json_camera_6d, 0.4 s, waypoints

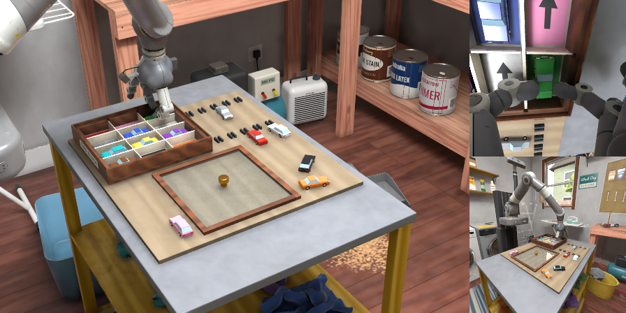R -218 -128 1862, -4 77 64, -52 -56 65, 19, tips 0 -23 157, 30 105 171, 0 19 160, -30 105 171. Base. Camera 914, -4 -85 -52
{"arm": {"position": [-0.218, -0.128, 1.862], "rotation": [-0.856, 0.301, -0.421, -0.516, -0.562, 0.647], "gripper": 0.019, "thumb": [0.000, -0.023, 0.157], "index": [0.030, 0.105, 0.171], "middle": [0.000, 0.019, 0.160], "ring": [-0.030, 0.105, 0.171]}, "base": [0.000, 0.000, 0.000]}

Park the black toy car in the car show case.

{"arm": {"position": [-0.205, -0.148, 1.840], "rotation": [-0.843, 0.313, -0.438, -0.537, -0.550, 0.640], "gripper": 0.024, "thumb": [0.000, -0.025, 0.158], "index": [0.030, 0.119, 0.162], "middle": [0.000, 0.022, 0.160], "ring": [-0.030, 0.119, 0.162]}, "base": [0.000, 0.000, -0.001]}
